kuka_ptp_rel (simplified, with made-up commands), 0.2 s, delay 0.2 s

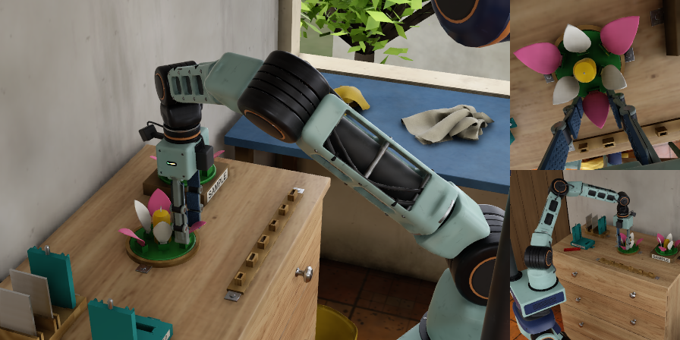R joints -47 49 -58 88 43 69 135, 562 106 61, -2 0 -100, 46 -89 0, 44. Torso joints 399. Base. Camera -387 826 853, 63 -59 -50, -68 -73 0

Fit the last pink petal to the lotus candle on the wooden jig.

GRIP(48.0)
